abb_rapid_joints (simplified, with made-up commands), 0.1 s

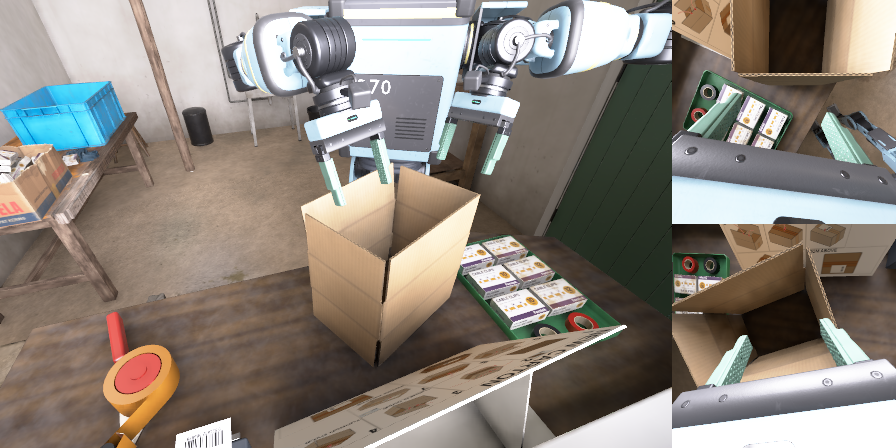R joints 100 12 -76 66 85 -79 5, 595 2 333, 20 33 -92, 75 -66 -8, 84. L joints 113 53 -96 128 83 -75 32, 413 175 311, 31 -17 -94, -69 -71 -11, 100. Torso joints 503. Base. Camera 1035 69 586, -78 -20 -59, -24 97 -2
T_ROB_R: MoveAbsJ [99.7,11.5,-75.8,65.5,85.3,-79.3,5.3], v10, fine, tool0;
T_ROB_R: g_MoveTo 84.4;
T_ROB_L: MoveAbsJ [113.3,52.7,-95.9,127.9,82.6,-74.5,31.8], v10, fine, tool0;
T_ROB_L: g_MoveTo 99.5;
Set_torso [502.8];
Set_base [0.0,0.0,0.0];

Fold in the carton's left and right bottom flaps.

T_ROB_R: MoveAbsJ [98.7,11.6,-75.6,59.6,85.8,-77.8,-10.3], v300, fine, tool0;
T_ROB_L: MoveAbsJ [113.7,47.7,-96.8,128.9,84.3,-75.9,48.9], v200, fine, tool0;
Set_base [0.1,-0.1,0.0];
